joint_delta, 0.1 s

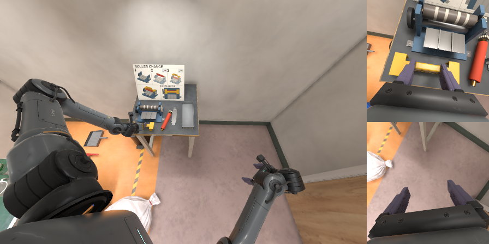R joints 24 -11 -8 82 45 -105 60, 554 -103 157, 6 32 -95, 100 -4 5, 94. L joints 11 91 -78 106 8 -43 -54, 292 620 68, 44 47 -76, 72 -69 -1, 59. Torso joints 534. Base. Head 48 58. Camera 207 51 854, 36 40 -84, 74 -67 0

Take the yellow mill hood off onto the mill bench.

L498489499489505501496491 B500500500 E500500
